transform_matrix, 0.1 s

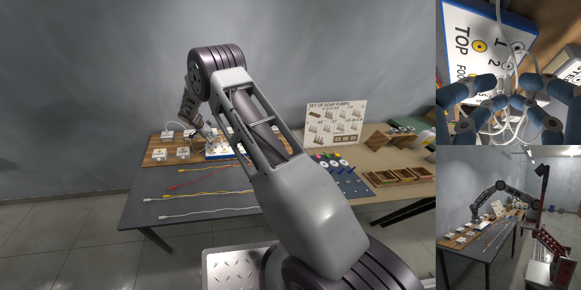R 881 147 102, 19 -45 -87, 93 38 0, 22, tips 18 -19 131, 18 19 130, -18 8 146, -18 -9 146. Base. Head -6 45. Camera 231 182 692, 71 -7 -70, -10 -100 0
matrix: -0.328 0.925 0.190 0.881 0.807 0.379 -0.453 0.147 -0.492 0.005 -0.871 0.102; gripper: 0.022; thumb: 0.018 -0.019 0.131; index: 0.018 0.019 0.130; middle: -0.018 0.008 0.146; ring: -0.018 -0.009 0.146
base: 0.000 0.000 0.000
head: -0.100 0.780

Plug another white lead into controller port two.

matrix: -0.313 0.925 0.214 0.884 0.768 0.379 -0.516 0.150 -0.558 0.003 -0.830 0.094; index: 0.018 0.020 0.131; middle: -0.018 -0.004 0.140; ring: -0.018 0.005 0.138
head: -0.101 0.780
